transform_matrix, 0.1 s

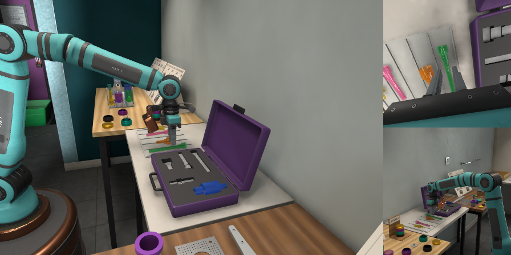R 598 -458 48, 4 -2 -100, -40 -92 0, 25. Camera 43 -1137 452, 65 67 -37, 72 -69 4
matrix: 0.915 -0.401 0.043 0.598 -0.400 -0.916 -0.019 -0.458 0.047 0.000 -0.999 0.048; gripper: 0.025

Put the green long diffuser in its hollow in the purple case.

matrix: 0.915 -0.401 0.045 0.597 -0.400 -0.916 -0.020 -0.459 0.049 0.000 -0.999 0.029
